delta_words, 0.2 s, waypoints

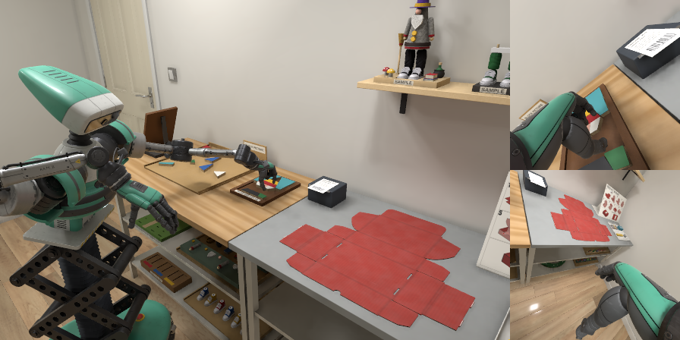R -286 499 826, 0 100 0, 100 0 -8, 96, tips 15 -12 123, 21 106 124, 4 106 125, -13 107 122, -28 104 102. L 37 670 1412, 11 99 13, -68 17 -71, 30, tips 15 -15 124, 15 -78 125, 6 -43 74, -10 -40 66, -21 -39 59. Base. Camera 725, -1 39 92, 100 3 0

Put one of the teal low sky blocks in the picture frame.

R right 0 L down 15 away 2 tipaway 0t500500500m500500500r500500499l499500500 B500500500
